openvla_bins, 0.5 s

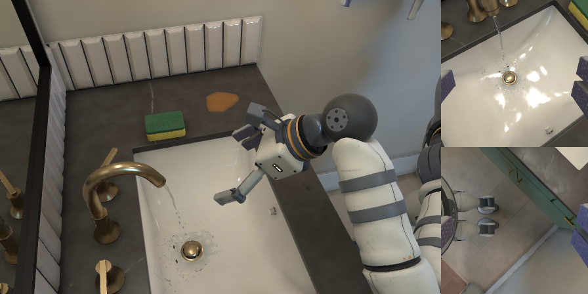R 319 -275 763, -19 90 40, -86 -35 38, 120. L 16 38 641, -65 32 69, 31 -72 62, 120. Camera 1475, 0 -67 -74

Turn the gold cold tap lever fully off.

128 128 128 128 128 128 255 73 107 188 129 87 119 105
